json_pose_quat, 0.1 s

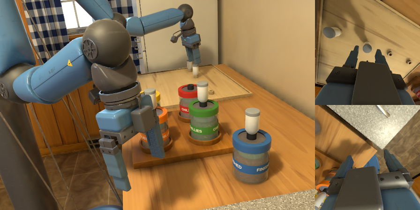R 370 -431 125, 11 -8 -99, -60 -80 0, 94. L 608 406 99, 16 5 -99, 34 -94 0, 51. Base. Camera 416 -826 410, -1 92 -39, 99 -4 -10
{"right": {"position": [0.370, -0.431, 0.125], "rotation": [0.022, 0.946, -0.315, 0.067], "gripper": 0.094}, "left": {"position": [0.608, 0.406, 0.099], "rotation": [0.012, -0.982, -0.170, -0.082], "gripper": 0.051}, "base": [0.000, 0.000, 0.000]}

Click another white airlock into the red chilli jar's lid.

{"right": {"position": [0.370, -0.430, 0.125]}, "left": {"position": [0.609, 0.406, 0.093], "rotation": [0.013, -0.982, -0.169, -0.085]}}
